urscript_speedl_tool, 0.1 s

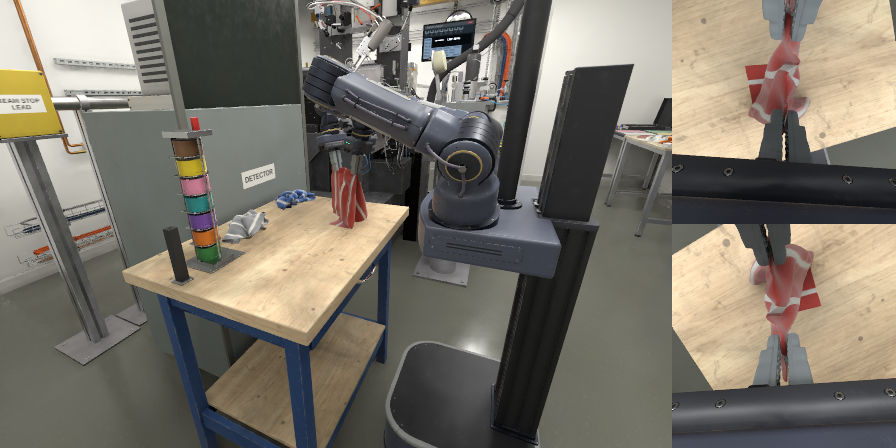R -1 231 1141, 16 97 -18, -75 0 -66, 7. L 60 230 1078, -16 97 18, 75 0 66, 3. Base. Camera 1247, -1 37 93, 100 3 0

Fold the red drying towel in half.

speedl(in_tool([-0.057, -0.077, -0.024, -0.15, 0.00, 0.59]), a=5) # right
rq_move(240) # right
speedl(in_tool([0.083, 0.017, 0.010, -0.14, 0.03, 0.59]), a=5) # left
rq_move(253) # left
set_base([0.000, 0.000, 0.00])
